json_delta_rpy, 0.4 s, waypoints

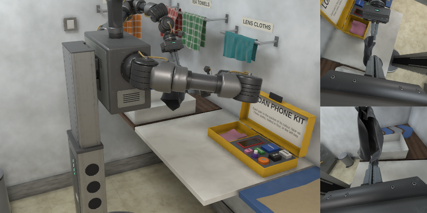R 443 28 1031, -22 87 -45, 97 24 0, 2. L 417 140 1146, 6 -49 -87, -99 -13 0, 2. Base. Camera -403 -1389 1648, 39 83 -39, 90 -43 1

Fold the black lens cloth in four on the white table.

{"right": {"position": {"x": -6.7, "y": -20.1, "z": 46.8}, "rotation": {"roll": -15.7, "pitch": -3.6, "yaw": -3.2}, "grip": 0.00}, "left": {"position": {"x": 2.0, "y": 19.7, "z": -24.3}, "rotation": {"roll": -5.5, "pitch": -0.7, "yaw": -2.3}, "grip": 0.05}}
